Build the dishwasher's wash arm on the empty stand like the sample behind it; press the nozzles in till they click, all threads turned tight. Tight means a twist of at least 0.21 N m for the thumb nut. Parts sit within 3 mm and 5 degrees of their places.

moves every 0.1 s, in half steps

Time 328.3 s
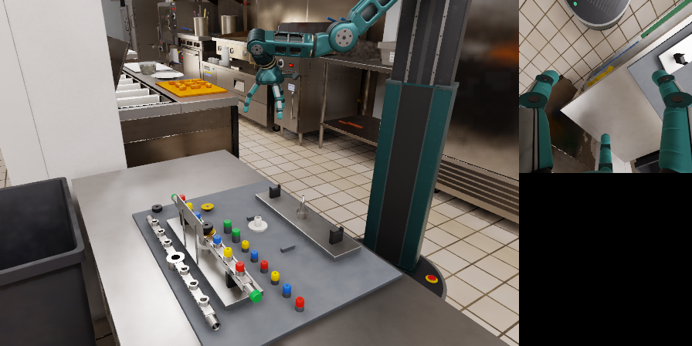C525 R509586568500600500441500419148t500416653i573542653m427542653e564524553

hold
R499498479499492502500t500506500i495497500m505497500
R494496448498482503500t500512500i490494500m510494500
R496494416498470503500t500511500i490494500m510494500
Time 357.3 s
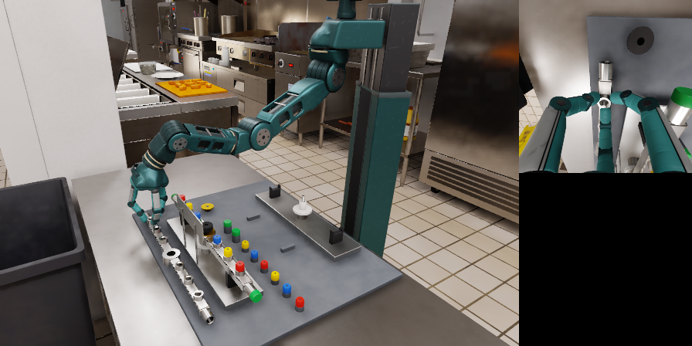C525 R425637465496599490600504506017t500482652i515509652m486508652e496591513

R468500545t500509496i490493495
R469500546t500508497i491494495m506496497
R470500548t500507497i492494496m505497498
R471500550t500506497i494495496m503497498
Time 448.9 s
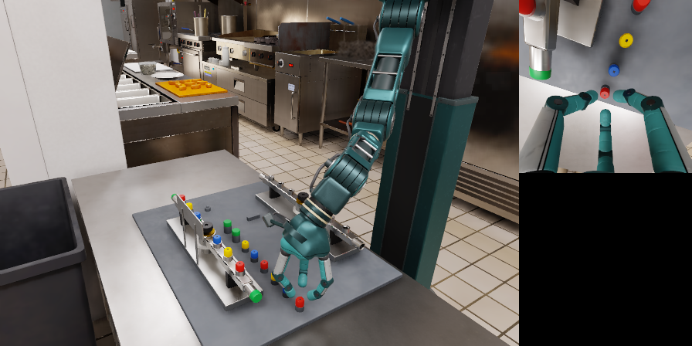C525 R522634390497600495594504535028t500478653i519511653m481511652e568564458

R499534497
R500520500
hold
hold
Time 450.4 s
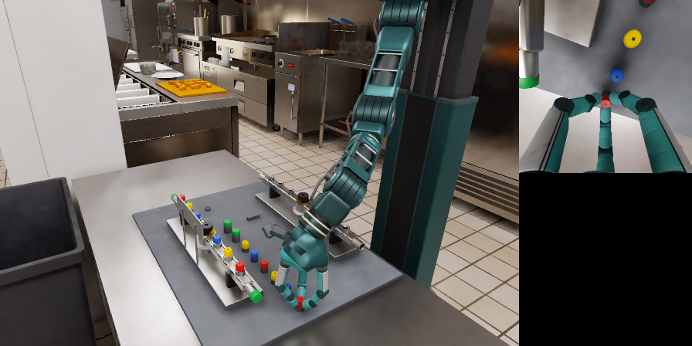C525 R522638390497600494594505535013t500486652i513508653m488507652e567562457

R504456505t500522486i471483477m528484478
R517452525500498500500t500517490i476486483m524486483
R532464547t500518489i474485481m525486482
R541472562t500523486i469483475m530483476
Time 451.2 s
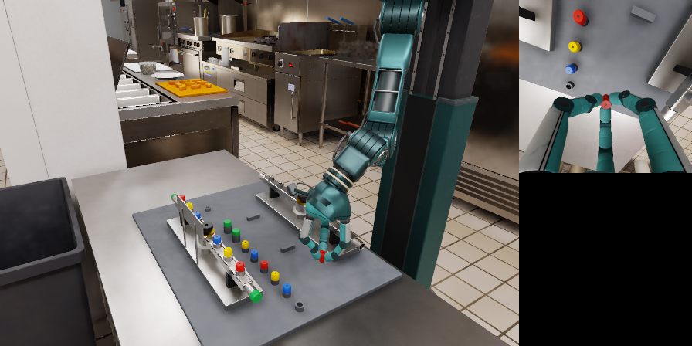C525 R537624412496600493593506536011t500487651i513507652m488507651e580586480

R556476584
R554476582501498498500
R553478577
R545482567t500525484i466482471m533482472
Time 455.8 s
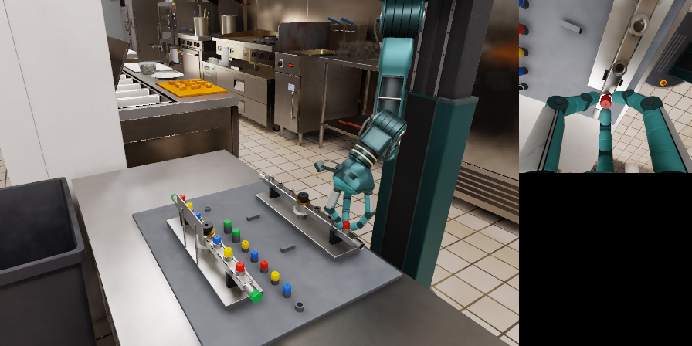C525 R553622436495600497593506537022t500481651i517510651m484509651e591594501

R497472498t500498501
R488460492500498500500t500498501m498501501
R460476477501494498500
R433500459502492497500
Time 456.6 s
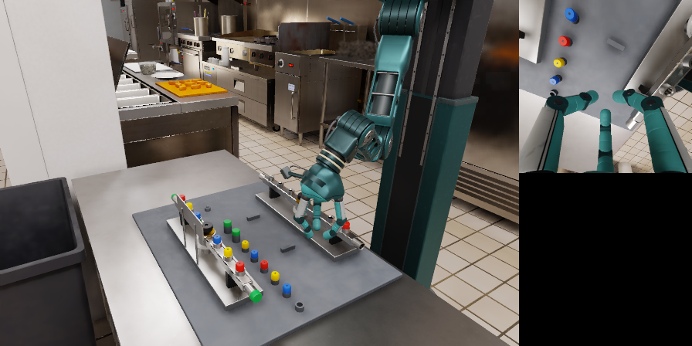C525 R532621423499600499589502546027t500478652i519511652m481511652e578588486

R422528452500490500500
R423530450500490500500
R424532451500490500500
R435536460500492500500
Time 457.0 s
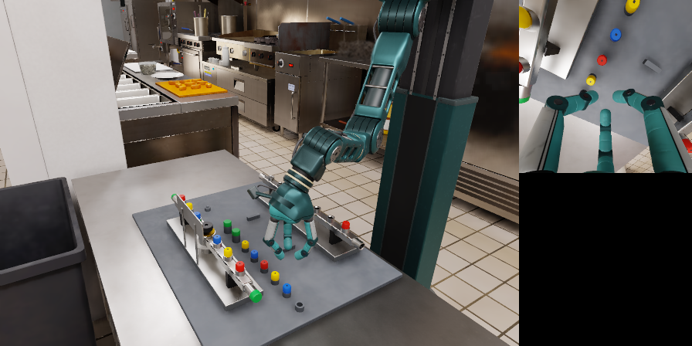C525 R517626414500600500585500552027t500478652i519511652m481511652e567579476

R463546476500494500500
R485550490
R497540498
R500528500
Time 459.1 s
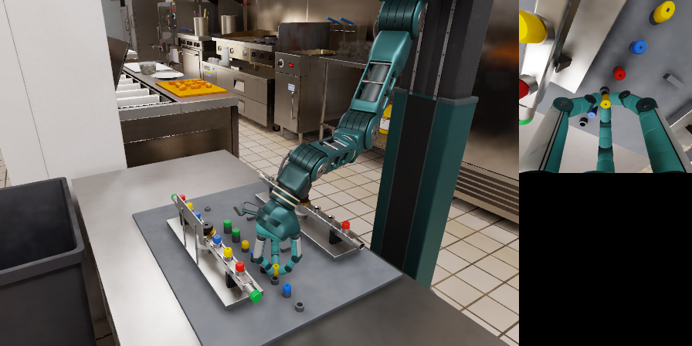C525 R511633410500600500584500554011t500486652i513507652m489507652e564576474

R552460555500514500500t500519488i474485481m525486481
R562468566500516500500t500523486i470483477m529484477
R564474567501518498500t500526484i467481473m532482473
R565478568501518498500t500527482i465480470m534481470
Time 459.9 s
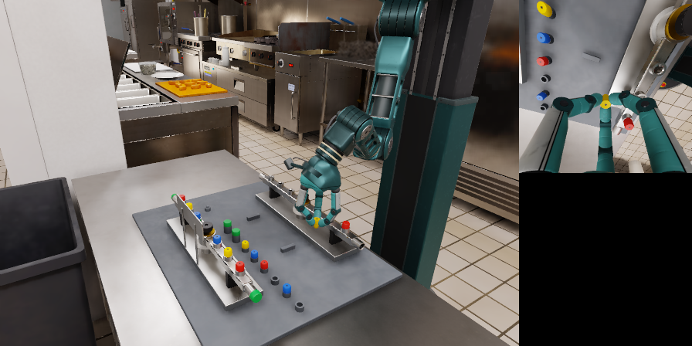C525 R537620439499600499595501533011t500486651i513507651m489506652e584592496

R554480556501514498500
R537486538501510498500
R519494522501506498500
R508498510
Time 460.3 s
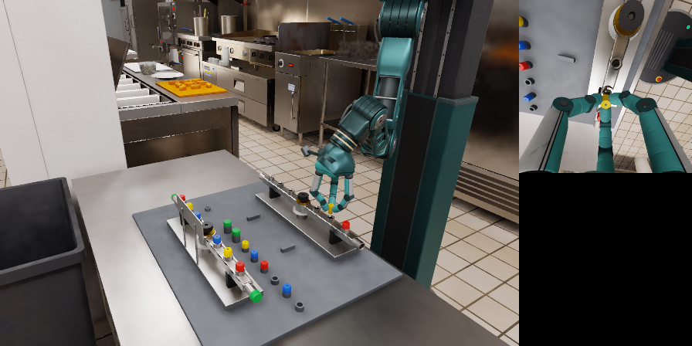C525 R546616448500600499597501525011t500486651i513507651m489506652e588594502

R503500502
R500500500503500499500
R500500500
hold
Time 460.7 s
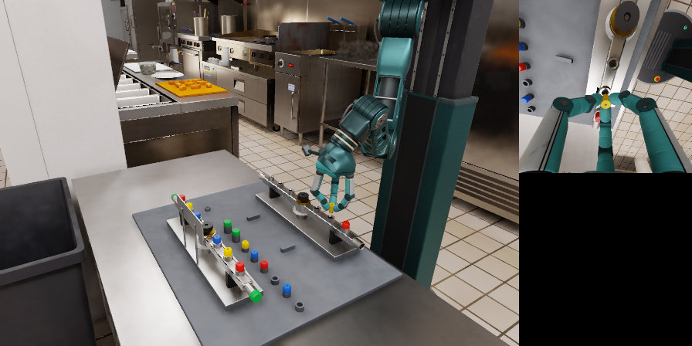C525 R546616448500600500597500525011t500486651i513507651m489506652e588594502

hold
hold
R500510500499500502500
R501518498498500503500
R501522498i465479469m534481469
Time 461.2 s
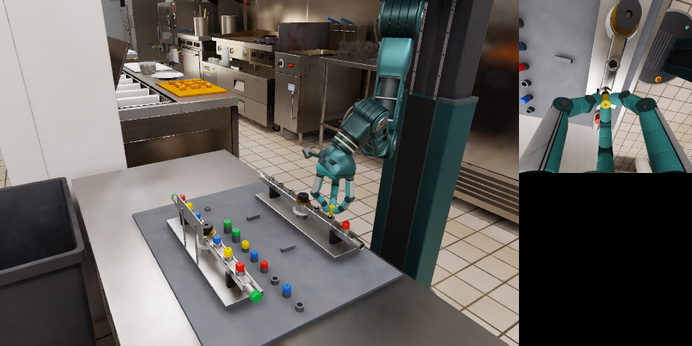C525 R546618448499600500597501525011t500486651i513507651m489506652e589595503

R500522500
R500522500
R500522500t500528481m535481469
R500526500i464479467m535481468
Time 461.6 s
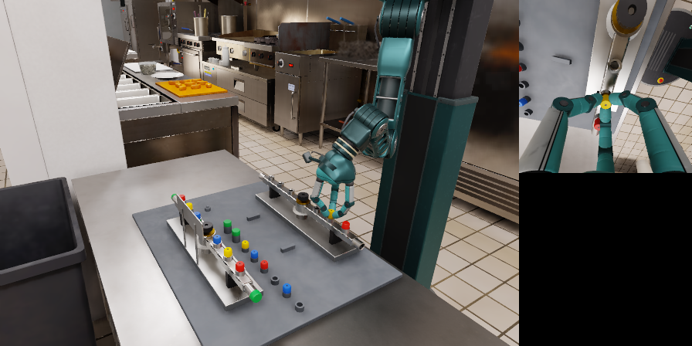C525 R546621448498600499597502525010t500486651i513507651m489506651e590595505

R500528500t500529480i463478466m536481467
R500530500503500499500t500530479m536479465
R500532500t500531478i461478464m537478464
Rt500532477i461478463m538478463
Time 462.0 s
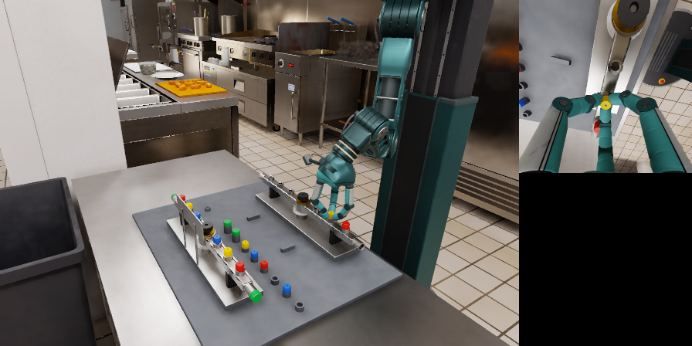C525 R546623448497600499597503525010t500487651i512507651m489506651e591595506

R500522500
R500512500
R500500500
R500498500
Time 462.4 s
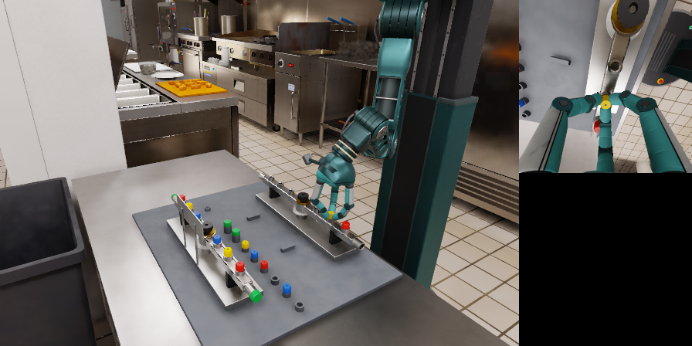C525 R546623448498600500597502525010t500486651i512507651m489506651e590595505

hold
hold
Rt500517490i477487485m522487484
Rt500501500i499500500m501500500
Rt500499500i501500500m499500500
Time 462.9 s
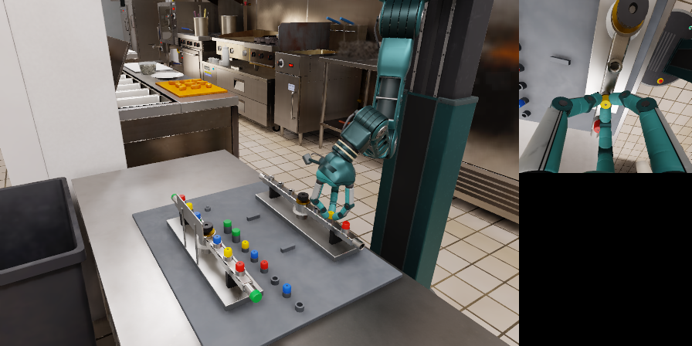C525 R546622448498600500597502525013t500485651i514508652m488507652e590595505

Rt500499500i501500500m499500500
Rt500499499i501500499m499500499
Rt500498499i501501499m499501499
Rt500497499i502501499m498501499
Rt500498500i502501500m498501500
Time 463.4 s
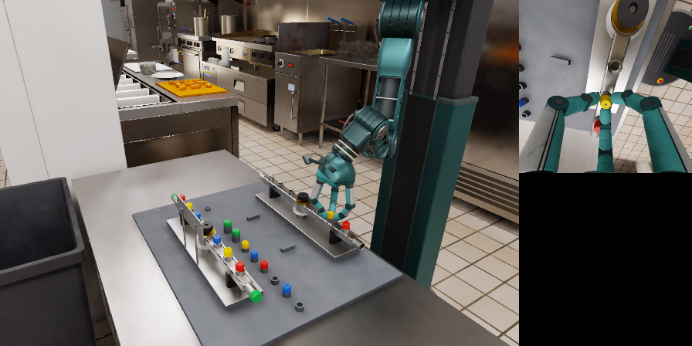C525 R546623448498600500597502525018t500482651i516509651m486508651e590595505

Rm498501500
Rt500499501i502501501m497502501
R499486497t500498501i502501501m496502501
R498460496t500498501i502501501m497502501
R485460476500498500500t500498501m498501501
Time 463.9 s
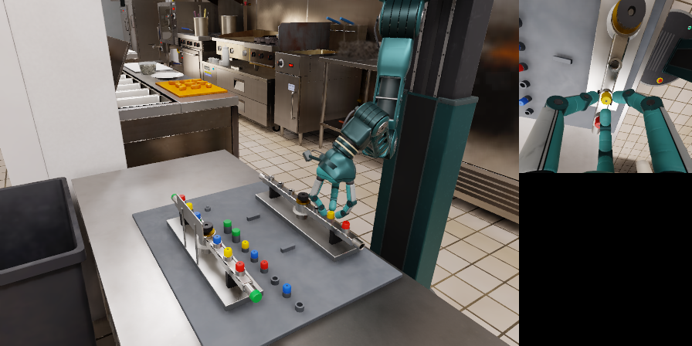C525 R546618448498600500597502525025t500479652i518510652m482510652e589595503

R464486446500494500500
R450508422501490498500
R447520416501490498500
R447524416498490499500
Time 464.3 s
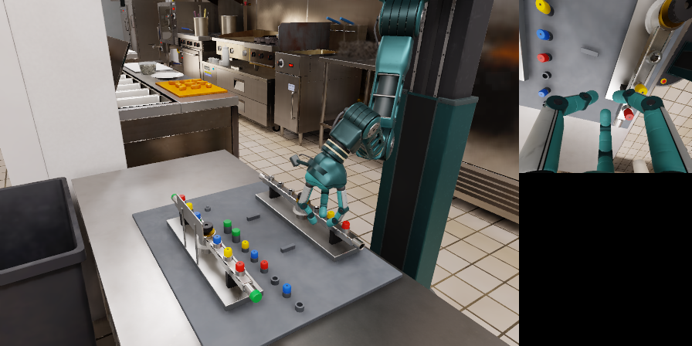C525 R537619433499600501595501531027t500478652i519511652m481511652e582590490

R446526418497490501500
R444526416497490501500
R447524416498490499500
R448526414500490500500
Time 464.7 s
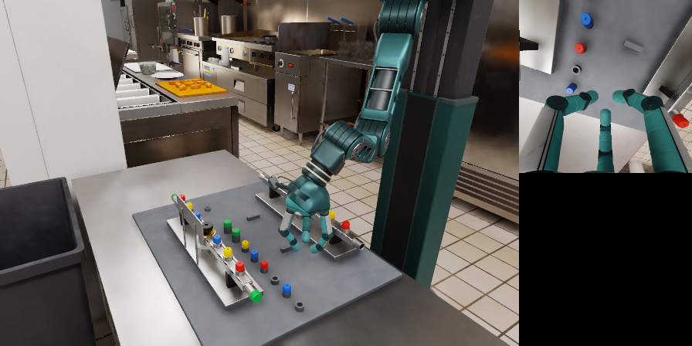C525 R526624417500600500593500537027t500478652i519511652m481511652e573582477

R447530416499490502500
R457536434497492501500
R475548462
R491550485
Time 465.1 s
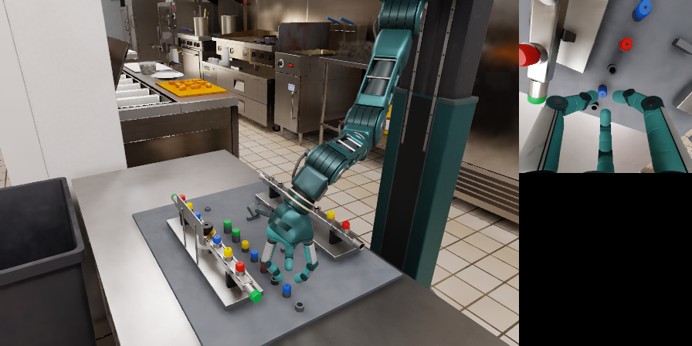C525 R516631401501600501590499543027t500478652i519511652m481511652e565569464

R499540494
R501526498
R500512500
hold
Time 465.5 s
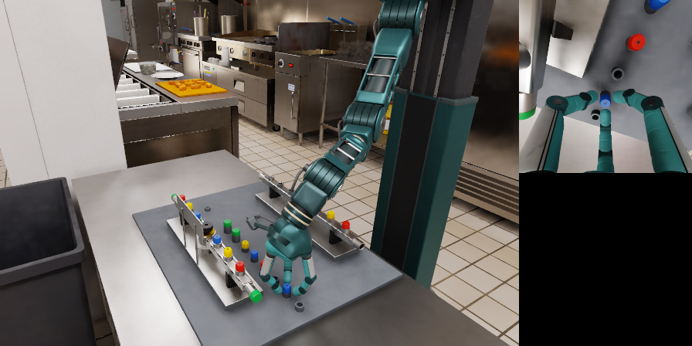C525 R516638400500600500590500543027t500478652i519511652m481511652e564568463

hold
R500500500
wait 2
Rt500503500i499499500m502499500
Rt500508500i494496500m507496500
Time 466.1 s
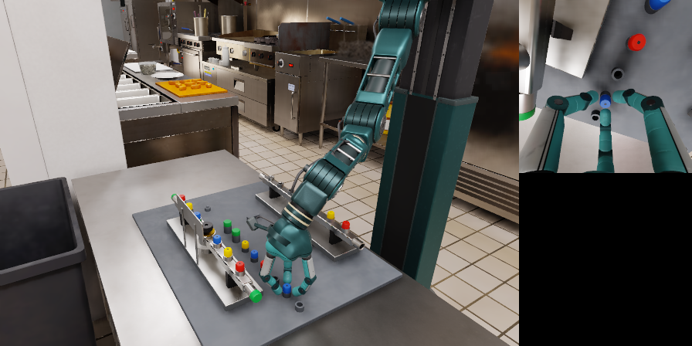C525 R516639400500600500590500543025t500480652i518510652m482510652e564568463

Rt500503499i496498499m505497498
Rt500514493i481489490m519489489
Rt500504500i498499500m503498500
Rt500504499i494497498m506497498
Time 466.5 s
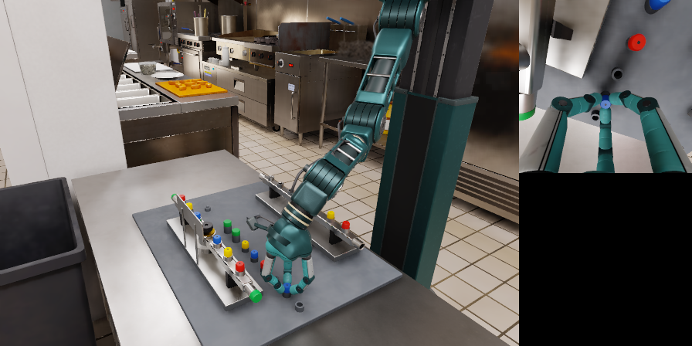C525 R516639400500600500590500543014t500485652i514508652m487508652e564568463

Rt500517490i478487485m522487485
Rt500529479i464479467m536479467
R500496500t500531477i463479464m537478463
R501476503i463479465
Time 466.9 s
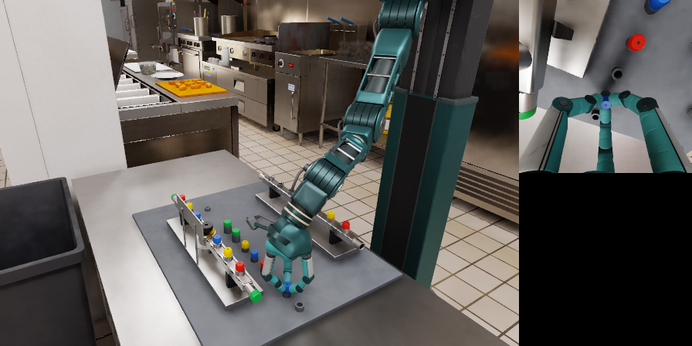C525 R516638400500600500590500543011t500487650i512507650m488507650e564568463

R505456510t500529479
R516452539500504500500i463479465
R526460567500508500500
R533472586501512498500
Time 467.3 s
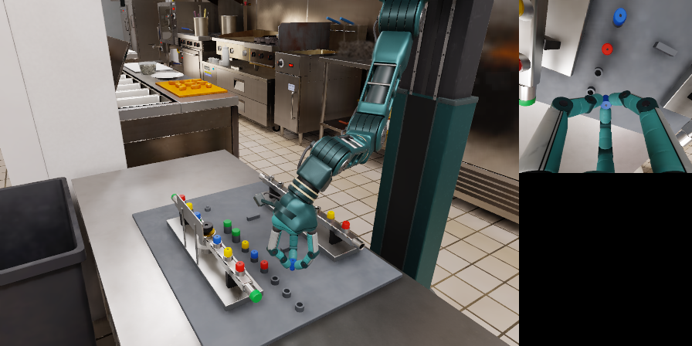C525 R519629408500600499592501540010t500487650i512507650m488507650e569577472

R535478589501512498500
R535480589503512499500
R535482589503512499500
R535482589501512498500
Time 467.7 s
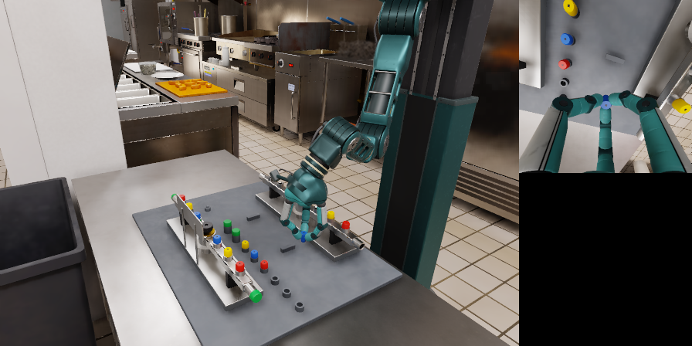C525 R526624427500600499595501532010t500487650i512507650m488507650e577587486

R534480591501514498500
R534480591503514499500
R533482588503512499500
R531482584501512498500
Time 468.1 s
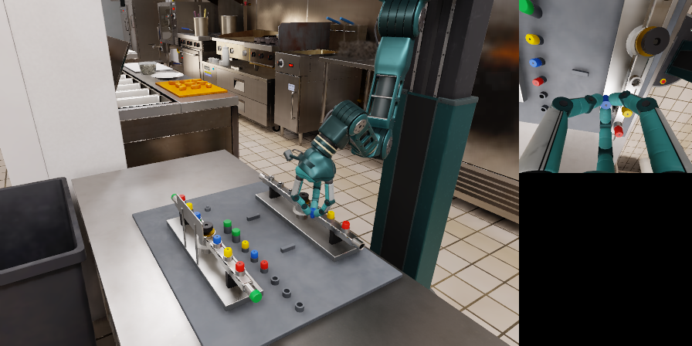C525 R534619447500600499597500522010t500487650i512507650m488507650e584593499

R529484576501510498500
R522488555503508499500
R512494534
R506498516
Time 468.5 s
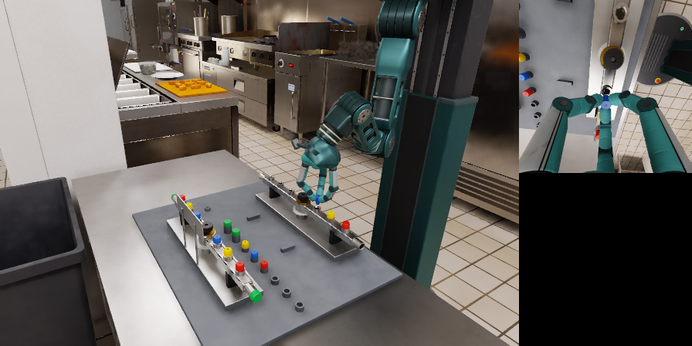C525 R539616460500600500599500517010t500487650i512507650m488507650e589595507

R501500506
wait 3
Ri462480465m538479464
Ri462480465m538479464
Ri462480465m538479464
Ri462480465m538479464
Ri462480465m538480464
Ri462480465m538480464
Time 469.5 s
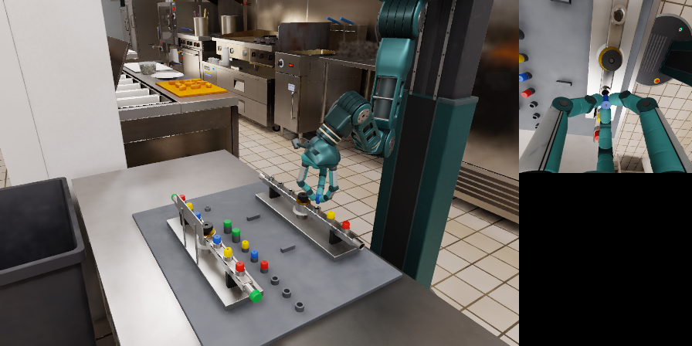C525 R539616460500600500599500517010t500487650i512507650m488507650e589595507

R501508498499502502500i462480465m538480464
R501518498498502503500i462480465m538480464
R500522500498500503500i462480465m538480464
R499522502i462480465m538480464
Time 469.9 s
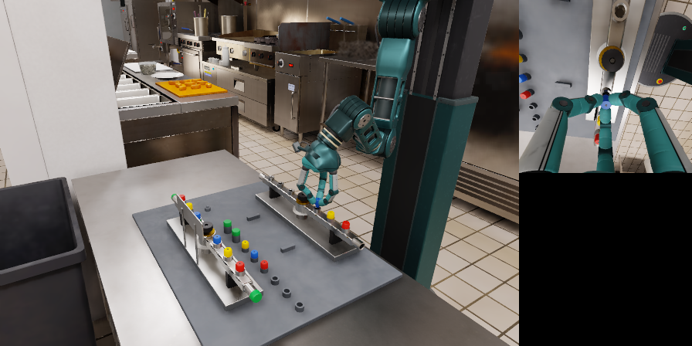C525 R539620460498600499599502516010t500487650i512507650m488507650e590596509

R499522502i462480465m538480464
R501522498t500527481i462480464m538480463
R501524498t500526482i461480464m539480463
R501526498i461480464m538480463
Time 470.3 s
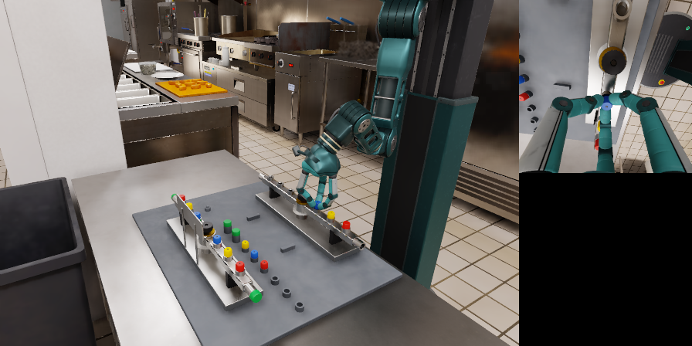C525 R539622460497600499599503516010t500488649i513507650m488507650e591596511

R501528498t500528480i463478465m537479465
R501522498
R501524498
R501520498
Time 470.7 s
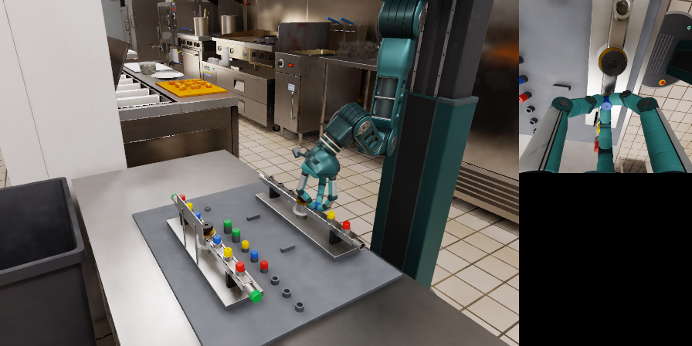C525 R539623460497600498599503516010t500488649i513507650m488507650e592596511

R501510498
R501498498
R501496498
hold
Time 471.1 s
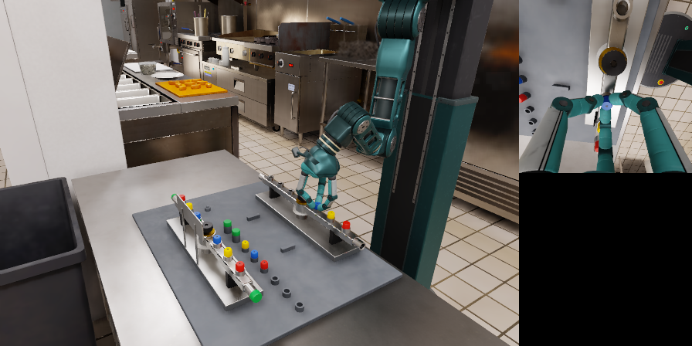C525 R539623460498600499599502516010t500488649i513507650m488507650e591596511

hold
Rt500515491i478487485m521488485
Rt500501500i499500500m501500500
Rt500499500i501500500m499500500
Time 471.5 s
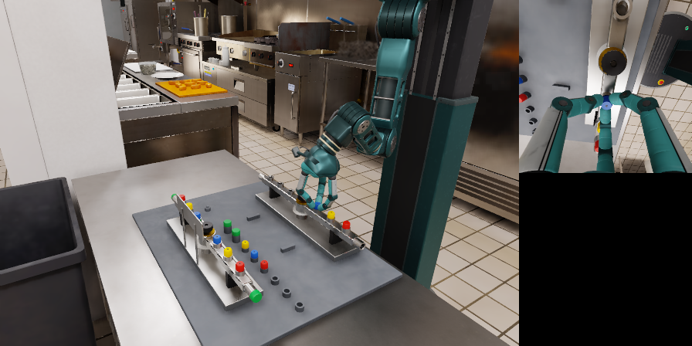C525 R539623460498600499599502516012t500487650i514508651m487507651e591596511

Rt500499500i501500500
Rt500499499i501500499m499500499
Rt500499499
hold
hold
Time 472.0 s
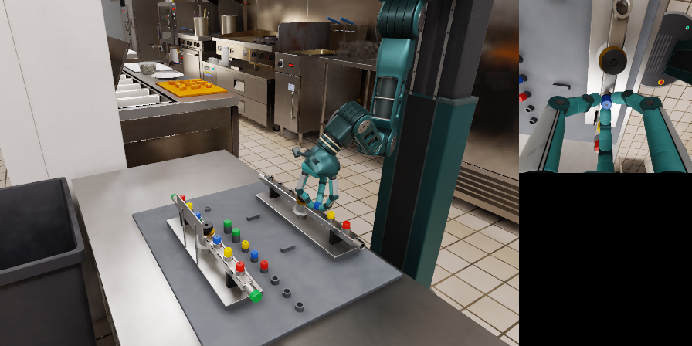C525 R539622460498600499599502516017t500484649i516509651m486508650e591596511

R500486500
R498464499
R481462485500510500500
R452484467501524498500t500498501i501501501m497502501
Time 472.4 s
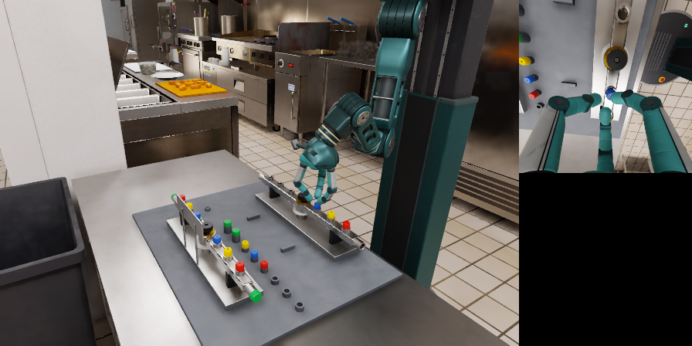C525 R536616457498600499599502511017t500484649i516509651m486508650e588595506

R432506451501534498500t500496503i502501502m496502502
R426520445500538500500t500495503i503502502m496502502
R426524445500538500500t500496502i502501501
R426524445500538500500m498501501
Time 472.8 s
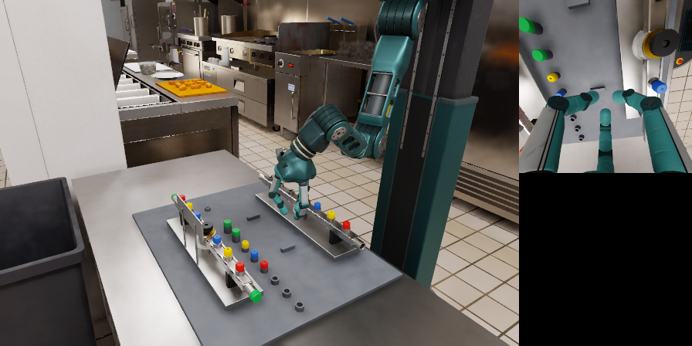C525 R522620447499600500599501486025t500479652i518511652m482510652e576590492

R426524445500538500500
R426526445500538500500t500499500
R431528448499536502500
R439530454499532502500
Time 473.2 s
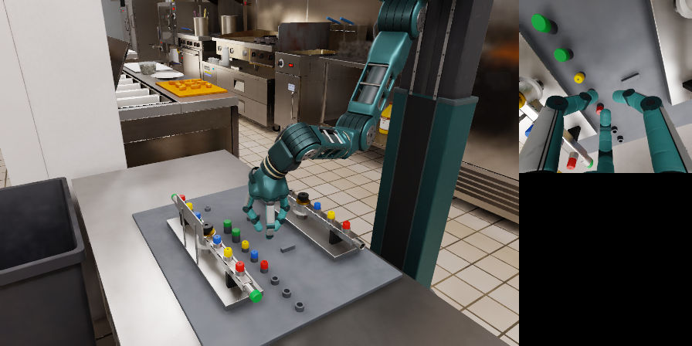C525 R504627434500600500590500455027t500478652i519511653m481511653e563578478

R448530462500526500500
R467538477500518500500
R488548490
R497544498
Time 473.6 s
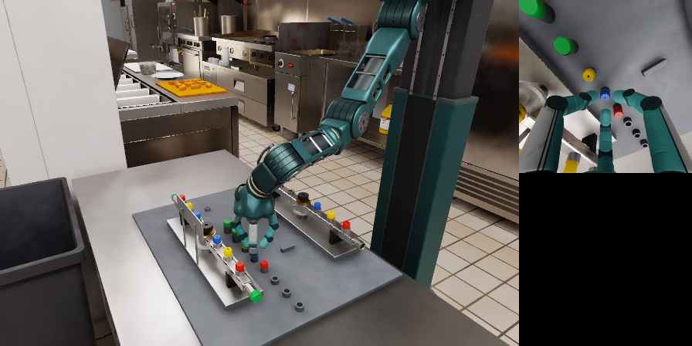C525 R498634429500600501584500446027t500478652i519511653m481511653e555567469

R500530500
R502516501
R500506500
R500502500
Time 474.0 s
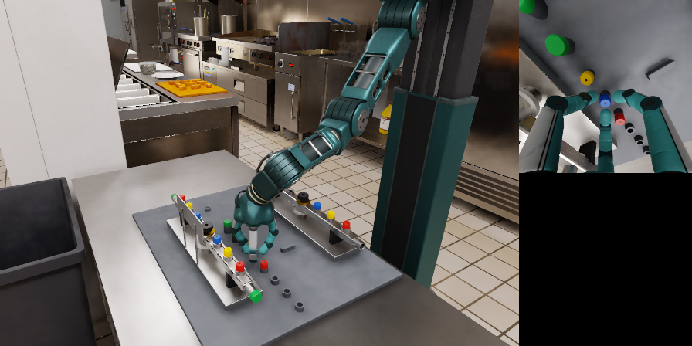C525 R498638429500600500584500446027t500478652i519511653m481511653e554566468

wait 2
Rt500505500i496497500m505497500
Rt500510500
Rt500505500i495497500m505497500
Rt500505500i495497500m505497500
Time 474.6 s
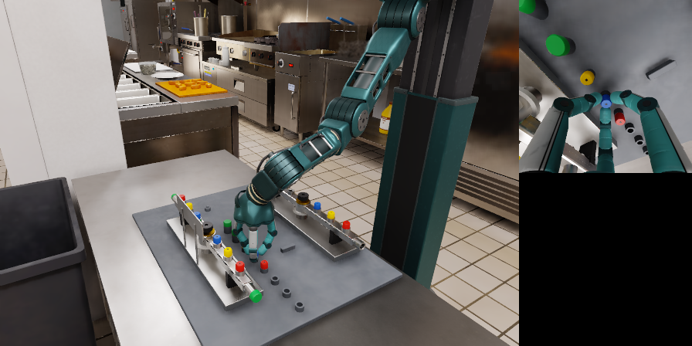C525 R498638429500600500584500446016t500484653i515509653m486508653e554566468

Rt500502499i498499499m502499499
Rt500513494i485491491m514492491
Rt500521487i475485481m525486481
Rt500520488i476486483m522487484
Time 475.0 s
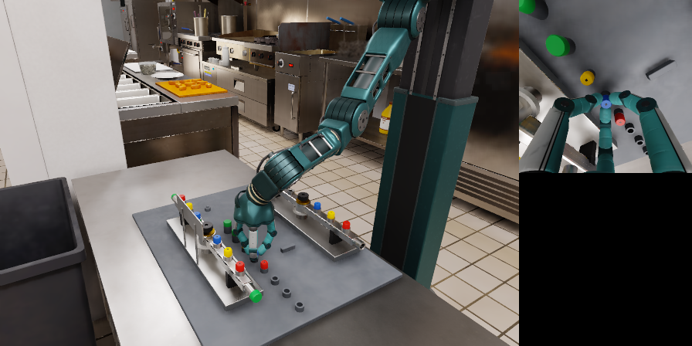C525 R498639429500600500584500446011t500487652i513508652m488507651e554566469

R502484501t500518490i478487485m521488486
R504458505t500519489i476486483m522487485
R513448525500498500500t500520488m523487484
R523460553500492500500t500521488i474485481m524486483
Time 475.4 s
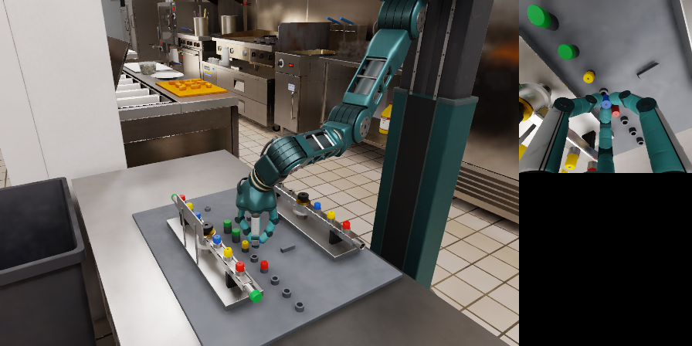C525 R500630433499600500585501447011t500487652i513508652m488507651e557571472

R533472574501490498500t500524485i471483477m527484479
R539476587501488498500t500526483i468481474m530482476
R543478595500486500500t500528482i467480472m531482474
R546478599500484500500
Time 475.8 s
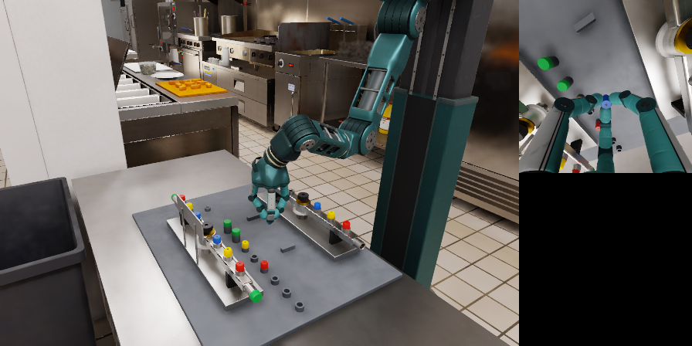C525 R508625452499600499590500456011t500487652i513508652m488507651e567585487

R546478599501484498500
R546478599501486498500
R544478598501486498500
R542478594501486498500
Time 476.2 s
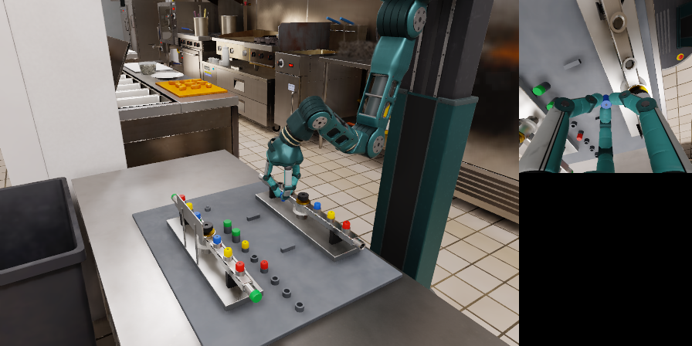C525 R517620471500600499594500465011t500487652i513508652m488507651e578593503

R539478587503488499500
R528484563503490499500
R518492538
R508496517500498500500t500525484i470482475m528483478
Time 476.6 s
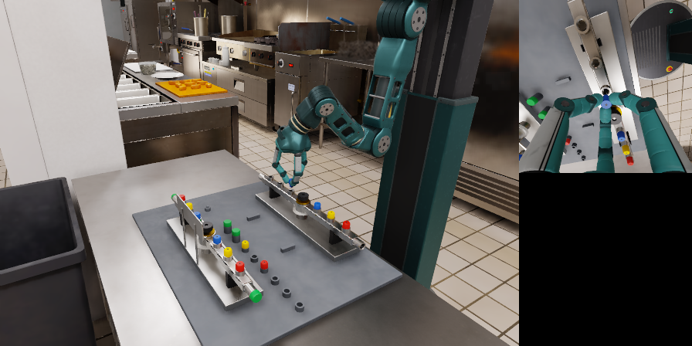C525 R524617486500600500596500472011t500487652i513508652m488507651e586595511

R501498506500498500500t500519489i476485483m522487486
R500500500i476485483
Rt500520488i476485482m522487485
Ri476485482
hold
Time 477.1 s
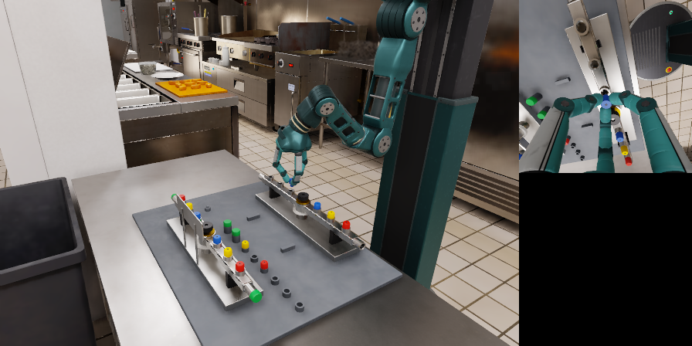C525 R524616486500600500596500473011t500487652i513508652m488507651e587595512

hold
R496508500503500499500
R494518498504500498500
R497522498
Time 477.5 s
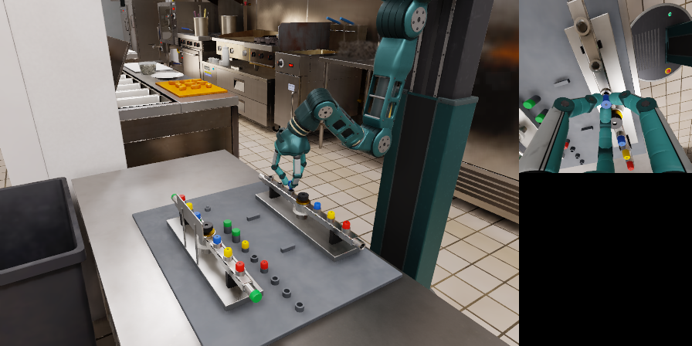C525 R523619486501600502596500473011t500487652i513508652m488507651e586595511

R500520500i476485483
R500520500
R500522500t500523486i473483479m525485481
R500524500t500525484i469481475m528483478
